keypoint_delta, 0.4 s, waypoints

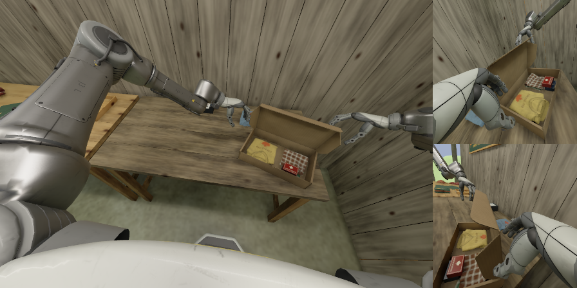R 549 481 437, -47 88 -5, -45 -19 87, 77, tips 11 4 134, 25 98 136, 6 98 135, -12 99 132. L 117 499 536, 30 93 -19, -90 22 -38, 59, tips 12 -13 134, 25 -88 135, 6 -89 136, -11 -89 131. Base. Head 9 52. Camera 734, 0 79 62, 100 0 0

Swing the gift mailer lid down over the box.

R507495498502501496498500504t500500500i500500500m500500500r500500500 L515527474477507546479511505t500498500i500502500m500501500r500502500 B500500500
